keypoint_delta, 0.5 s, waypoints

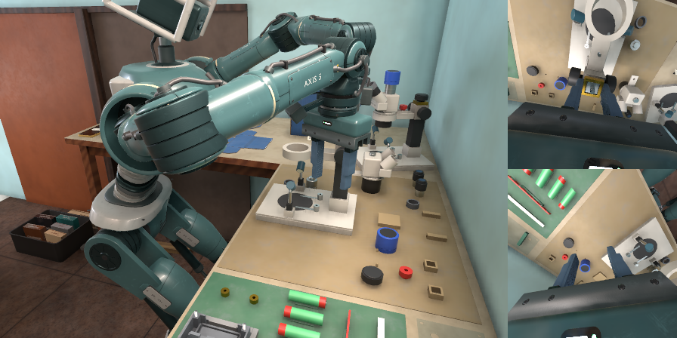R 138 279 579, 0 100 0, -66 0 75, 54. L 206 263 757, -1 100 0, 31 0 95, 33. Base. Camera 472, 0 41 91, 100 1 0

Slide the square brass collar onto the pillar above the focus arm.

R500500500 L500501500505501514496501486 B500500500
